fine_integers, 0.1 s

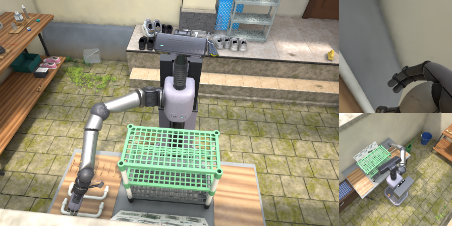R 610 -456 76, 4 -39 -92, 100 -3 5, 32, tips 13 17 104, 20 61 105, 6 62 105, -8 34 55. Base. Camera 973 -3 1196, -67 -3 -74, -7 100 2
61043,-45634,7573,20253,19429,-3560,3173,1287,1705,10440,1991,6107,10494,559,6167,10501,-844,3352,5518,0,0,0

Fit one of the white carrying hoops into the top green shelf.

61037,-45510,4858,20257,19436,-3580,2530,1287,2005,10441,1991,5959,10495,560,5915,10500,-846,3351,5527,13,-15,1
